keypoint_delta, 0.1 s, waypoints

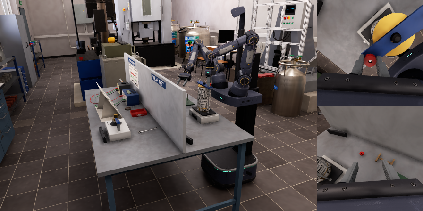R 182 598 2080, -48 57 -66, -81 0 59, 59. L 383 518 1791, 0 100 0, 43 0 90, 29. Base. Camera 848, -1 36 93, 100 4 0

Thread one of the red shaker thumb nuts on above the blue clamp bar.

R500499499500502501500501501 L502504500491501469503501531 B501501499
